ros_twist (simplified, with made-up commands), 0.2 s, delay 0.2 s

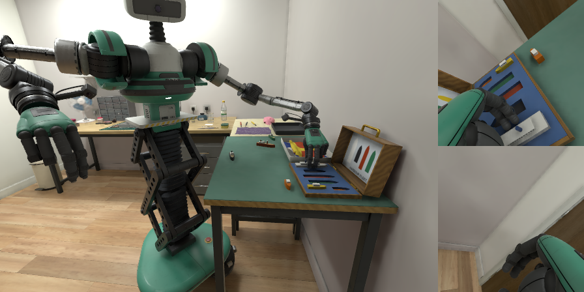R 414 -396 200, 25 2 -97, 97 9 25, 21, tips 14 29 124, 24 65 125, 7 65 126, -10 40 66, -21 39 60. L 540 327 31, 0 -1 -100, -66 75 -1, 29, tips 14 -25 124, 24 -69 126, 6 -68 125, -10 -42 57, -22 -41 52. Base. Camera 845 -413 347, -72 63 -30, 67 74 -4

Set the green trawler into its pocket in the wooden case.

right_twist: {linear: {x: 0.000, y: 0.000, z: 0.000}, angular: {x: 0.00, y: 0.00, z: 0.00}}
right_gripper: {position: 0.021}
right_thumb: {thumb_x: 0.000, thumb_y: 0.000, thumb_z: 0.000}
right_index: {index_x: 0.000, index_y: 0.000, index_z: 0.000}
right_middle: {middle_x: 0.000, middle_y: 0.000, middle_z: 0.000}
right_ring: {ring_x: 0.000, ring_y: 0.000, ring_z: 0.000}
right_little: {little_x: 0.000, little_y: 0.000, little_z: 0.000}
left_twist: {linear: {x: 0.000, y: 0.000, z: 0.055}, angular: {x: 0.00, y: 0.00, z: 0.00}}
left_gripper: {position: 0.030}
left_thumb: {thumb_x: 0.000, thumb_y: 0.000, thumb_z: 0.000}
left_index: {index_x: 0.000, index_y: 0.000, index_z: 0.000}
left_middle: {middle_x: 0.000, middle_y: 0.000, middle_z: 0.000}
left_ring: {ring_x: 0.000, ring_y: -0.001, ring_z: 0.006}
left_little: {little_x: 0.000, little_y: 0.000, little_z: 0.000}
cmd_vel: {linear: {x: 0.000, y: 0.000}, angular: {z: 0.00}}
